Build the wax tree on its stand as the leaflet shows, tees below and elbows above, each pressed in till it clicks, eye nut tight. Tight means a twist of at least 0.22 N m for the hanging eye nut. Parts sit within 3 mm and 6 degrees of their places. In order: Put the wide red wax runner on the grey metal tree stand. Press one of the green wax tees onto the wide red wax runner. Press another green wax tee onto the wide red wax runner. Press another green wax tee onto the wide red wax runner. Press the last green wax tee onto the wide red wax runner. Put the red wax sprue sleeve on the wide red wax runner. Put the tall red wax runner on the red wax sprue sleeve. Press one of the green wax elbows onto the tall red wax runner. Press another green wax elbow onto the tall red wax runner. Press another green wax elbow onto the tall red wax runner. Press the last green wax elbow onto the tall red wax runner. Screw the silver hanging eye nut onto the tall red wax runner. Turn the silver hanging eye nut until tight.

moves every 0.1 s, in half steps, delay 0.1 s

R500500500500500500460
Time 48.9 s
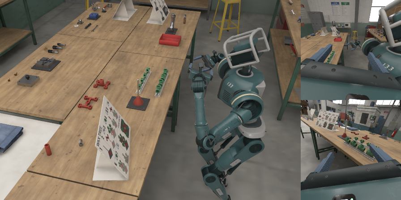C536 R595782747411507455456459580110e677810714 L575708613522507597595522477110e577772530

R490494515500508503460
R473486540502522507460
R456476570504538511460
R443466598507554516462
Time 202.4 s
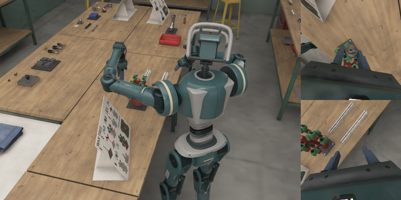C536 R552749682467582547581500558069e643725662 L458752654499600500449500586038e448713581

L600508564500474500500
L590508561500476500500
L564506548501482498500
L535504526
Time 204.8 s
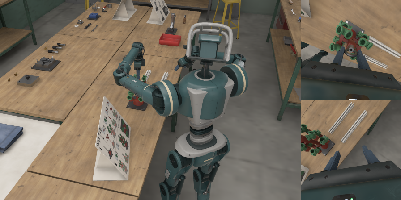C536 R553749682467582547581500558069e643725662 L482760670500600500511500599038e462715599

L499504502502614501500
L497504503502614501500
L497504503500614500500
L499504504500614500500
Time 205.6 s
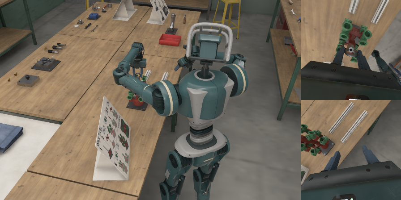C536 R552749682467582547581500558069e643725662 L482760670500600500597500476038e461714598

L501504506500612500500
L502504504501614498500
L502504504501614498500
L502504504500614500500
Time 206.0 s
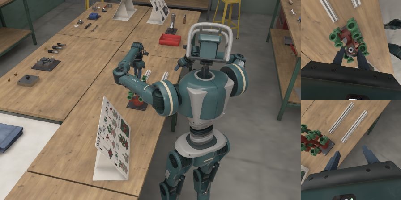C536 R552749682467582547581500558069e643725662 L482760670500600500545500411038e461713598

L502504504500614500500
L502504504500614500500
L503504503500614500500
L503504503500614500500
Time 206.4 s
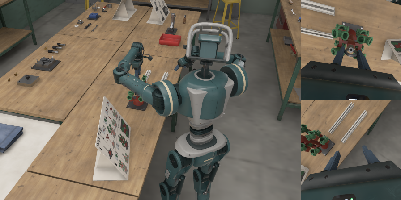C536 R553749682467582547581500558069e643725662 L482760670499600499463499407038e461713598

L503504503500614500500
L503504503500614500500
L503504503500614500500
L502504501500608500500
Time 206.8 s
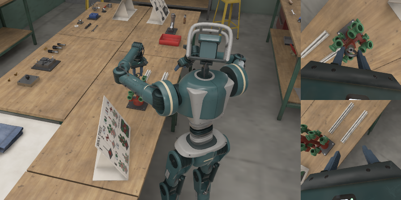C536 R552749682467582547581500558069e643725662 L482760670499600500406499467038e461712599

L502498501500568500500
L502490501
L502490501500504500500
hold
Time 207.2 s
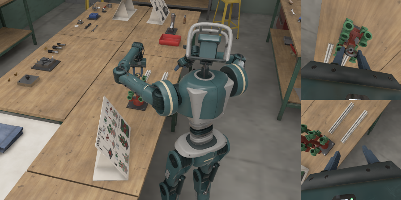C536 R552749682467582547581500558069e643725662 L482760670500600499400500506038e462712599

L502488501
hold
L502490501500500500510
L500492500503498500509
L498498499500494500500
L497508497498492499500
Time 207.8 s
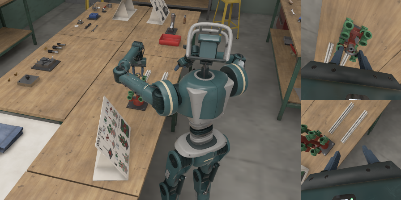C536 R553749682467582547581500558069e643725662 L482759671500600500400500506047e461711598

L498508499500482500500
L500502500500446500500
L501500498500410500500
L500500500500394500500
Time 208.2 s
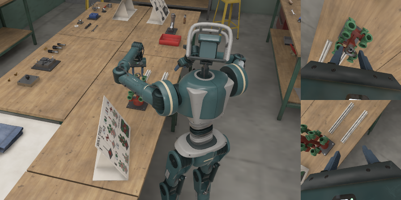C536 R552749682467582547581500558069e643725662 L482760670500600500401500485047e461712598

L500502500500390500500
L500500500500388500500
L500500500500388500500
L500500500500390500500
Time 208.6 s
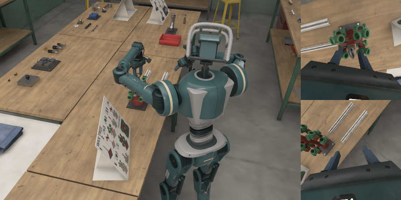C536 R552749682467582547581500558069e643725662 L482760670499600500444499417047e461712598

L500500500501390498500
L500500500501388498500
L500500500500390500500
L500500500500390500500
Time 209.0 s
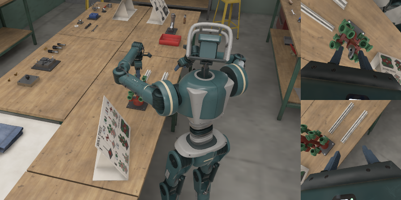C536 R552749682467582547581500558069e643725662 L482760670499600500514500401047e461713598

L500500500500390500500
L500500500500388500500
L500500500500388500500
L500502500500390500500
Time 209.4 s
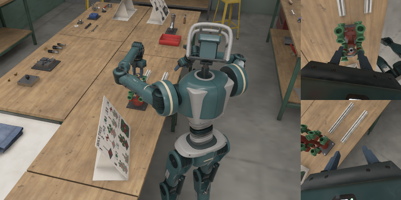C536 R552749682467582547581500558069e643725662 L482760670499600500589501454047e462713599

L500502500500390500500
L500500500501390498500
L500498500501388498500
L500500500500388500500
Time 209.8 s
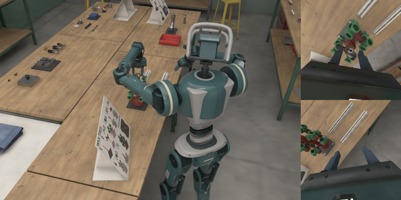C536 R552749682467582547581500558069e643725662 L482760670500600500594500535047e462714599

L500500500500398500500
L500500500500436500500
hold
L500500500500496500500
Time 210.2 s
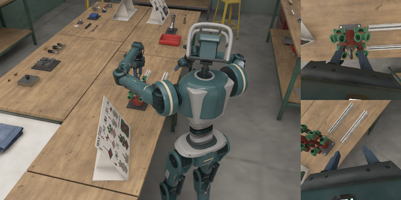C536 R552749682467582547581500558069e643725662 L482760670500600500550500587047e461715598

hold
hold
L500500500500502500460
L500500500500502500460
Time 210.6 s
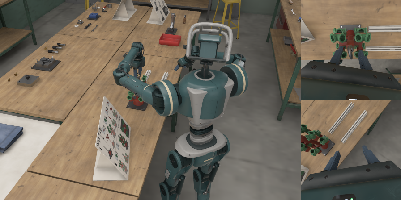C536 R552749682467582547581500558069e643725662 L482760670500600500548500588047e462715598

L500500500500500500460
L500500500500500500467
hold
L502500501500500500500
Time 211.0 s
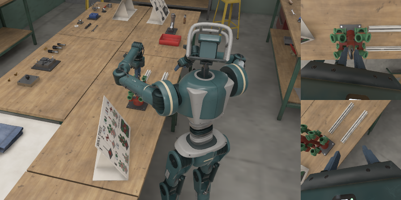C536 R552749682467582547581500558069e643725662 L482760670499600500548500588015e461715598

hold
hold
L502500501500508500500
L502500501500548500500
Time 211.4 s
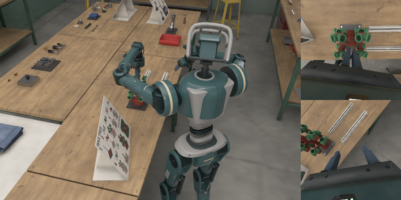C536 R552749682467582547581500558069e643725662 L482760670499600500548500588007e461715598

L502500501500590500500
L500500500500608500500
L500500500500612500500
L500500500500612500500
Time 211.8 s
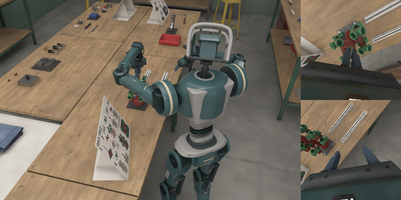C536 R552749682467582547581500558069e643725662 L482760670500600500588500548007e462714598

L500500500500614500500
L500500500500614500500
L498500499500612500500
L498500499500612500500
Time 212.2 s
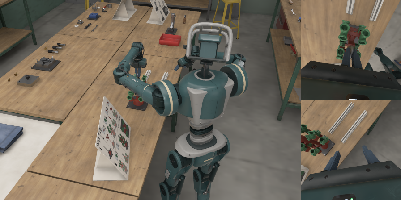C536 R553749682467582547581500558069e643725662 L482760670500600500594500465007e462714599

L497500500502612501500
L497500500502612501500
L497500500500612500500
L496500502500612500500
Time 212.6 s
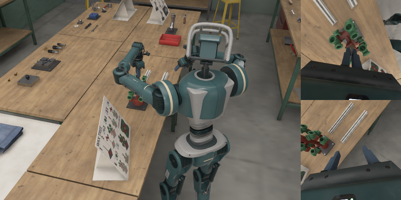C536 R553749682467582547581500558069e643725662 L482760670500600500536500407007e461713598

L496500502500612500500
L496500502500614500500
L496500502502614501500
L496500505502612501500
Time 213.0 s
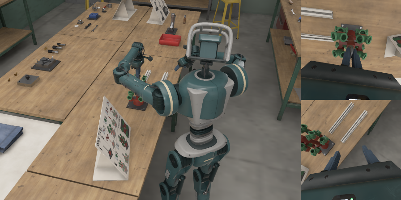C536 R553749682467582547581500558069e643725662 L482760670500600500462500407007e461713598

L496500505502612501500
L496500505502612501500
L496500505502604501500
L498500506502566501500
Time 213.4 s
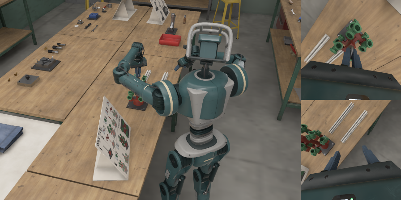C536 R553749682467582547581500558069e643725662 L482760670500600499405500467007e461712598

hold
hold
L499500504500500500500
hold
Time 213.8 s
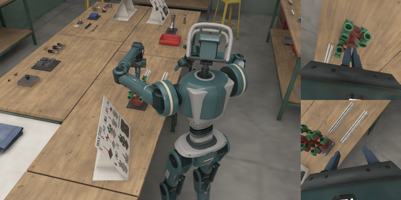C536 R552749682467582547581500558069e643725662 L482760670500600499400500507007e461712598

hold
L500500503502496501540
L500500500500492500500
L500502500500490500500
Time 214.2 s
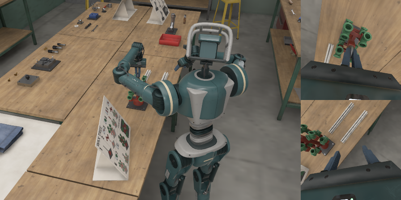C536 R552749682467582547581500558069e643725662 L482760670499600500400499506008e461712598

L500500500500482500500
L500500500500444500500
L500500500500406500500
L500500500500390500500
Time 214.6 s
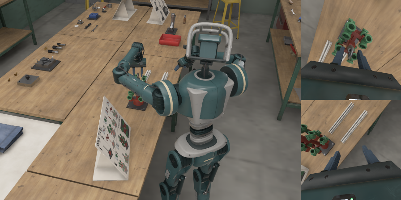C536 R552749682467582547581500558069e643725662 L482760670500600500401500484044e461712598

L500500500500386500500
L501500498500384500500
L500500500500384500500
L500500500500386500500
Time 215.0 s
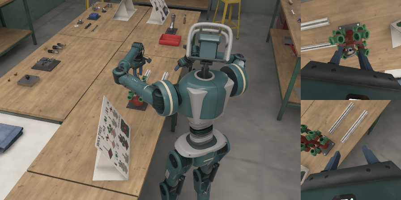C536 R552749682467582547581500558069e643725662 L482760670499600499438499421047e461713598

L500500500500386500500
L500500500500386500500
L500500500500386500500
L500502500500386500500
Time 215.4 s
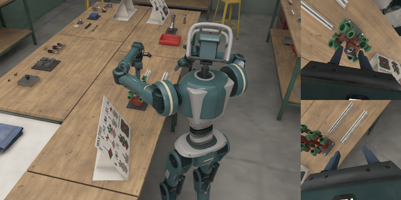C536 R552749682467582547581500558069e643725662 L482760670499600499531499405047e461713598

L500502500500386500500
L500500500500384500500
L500500500502384501500
L500500500502386501500
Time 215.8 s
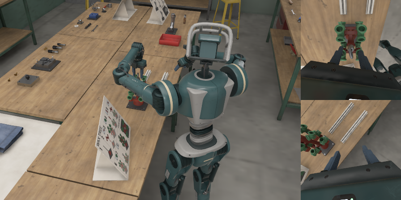C536 R552749682467582547581500558069e643725662 L482760670500600499588500452047e461714598

L500500500500386500500
L500500500500386500500
L500500500500386500500
L500500500500384500500
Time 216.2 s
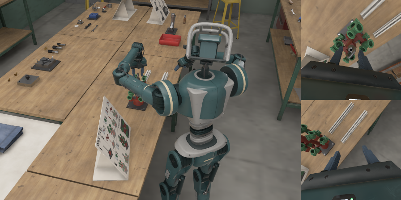C536 R552749682467582547581500558069e643725662 L482760670499600500589501546047e461715598

L500500500500384500500
L500500500500386500500
L500500500500386500500
L500500500500386500500
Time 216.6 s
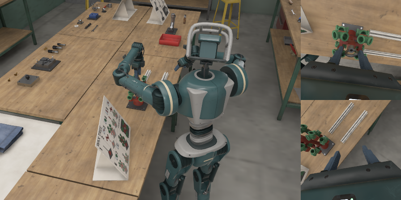C536 R552749682467582547581500558069e643725662 L482760670499600500521500598047e461715598

L500500500500386500500
L501500498500386500500
L500500500500392500500
L500500500500432500500
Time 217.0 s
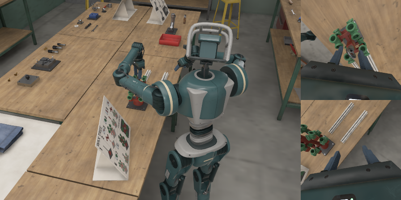C536 R552749682467582547581500558069e643725662 L482760669499600500440500580047e461716598

L500500500
hold
hold
L500500500500500500460
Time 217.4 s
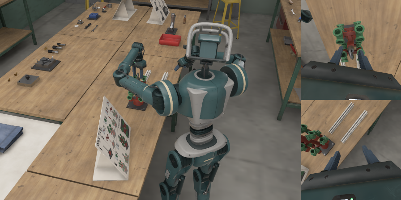C536 R552749682467582547581500558069e643725662 L482760669499600500419500558047e462717598

L500500500500500500460
L500500500500500500460
L500500500500500500464
hold
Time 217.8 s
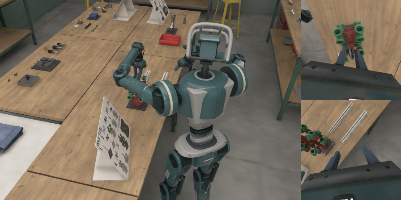C536 R552749682467582547581500558069e643725662 L482760669499600499419500558027e461717598

hold
hold
hold
L501500498500526500500
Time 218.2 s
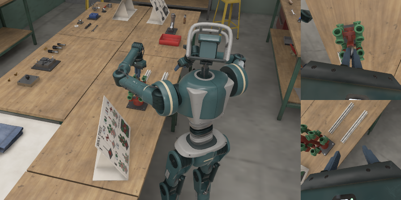C536 R552749682467582547581500558069e643725662 L482760670499600500419500558007e461717598

L501500498500574500500
L501500498500606500500
L501500498500616500500
L501500498500618500500
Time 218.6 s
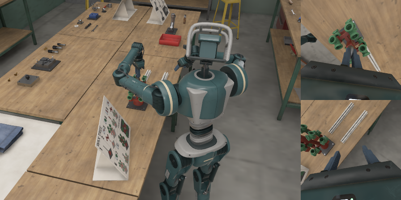C536 R552749682467582547581500558069e643725662 L482760670499600500453500589007e461716598

L503500497500618500500
L503500497500618500500
L503500497500618500500
L504500495500618500500
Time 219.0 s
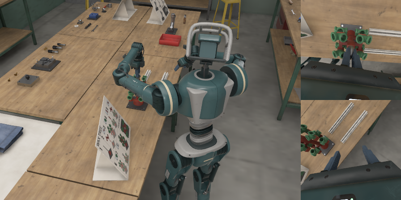C536 R552749682467582547581500558069e643725662 L482760670499600500539500592007e461715598

L502500494499618502500
L502500494499618502500
L502500494500618500500
L501500493500618500500
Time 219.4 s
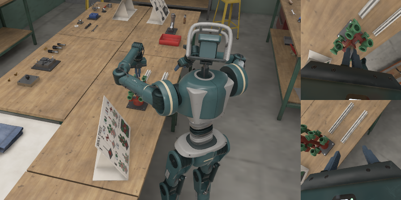C536 R552749682467582547581500558069e643725662 L482760670500600500598500518007e461714598

L499500494500618500500
L499500494499618502500
L499500494499618502500
L498500493499616502500
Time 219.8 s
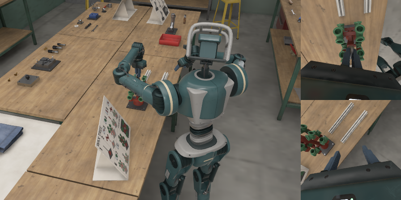C536 R553749682467582547581500558069e643725662 L482761670500600500583500444007e461714598

L497500495499618502500
L497500495499618502500
L497500495499616502500
L495500496499616502500
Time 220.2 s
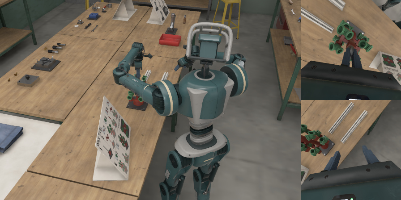C536 R553749682467582547581500558069e643725662 L482761670500600500499500400007e461713598

L497500497500618500500
L497500497500618500500
L497500497500616500500
L498500499500616500500
